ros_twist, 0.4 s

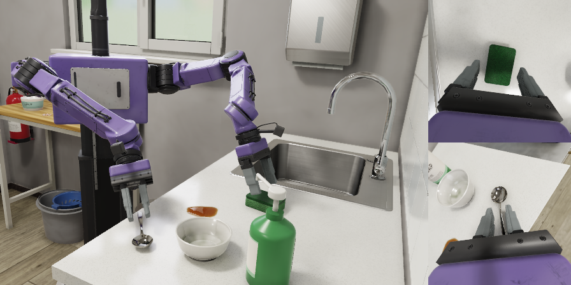R 708 96 956, 73 12 -67, 1 -99 -17, 27. L 632 437 973, 33 27 -91, 63 -78 -1, 83. Camera 1435 57 1348, -92 27 -29, 26 96 5

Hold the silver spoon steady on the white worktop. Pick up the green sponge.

right_twist: {linear: {x: 0.001, y: 0.012, z: -0.043}, angular: {x: 0.00, y: 0.00, z: 0.00}}
right_gripper: {position: 0.027}
left_twist: {linear: {x: 0.012, y: 0.008, z: -0.070}, angular: {x: 0.00, y: 0.00, z: -0.02}}
left_gripper: {position: 0.083}
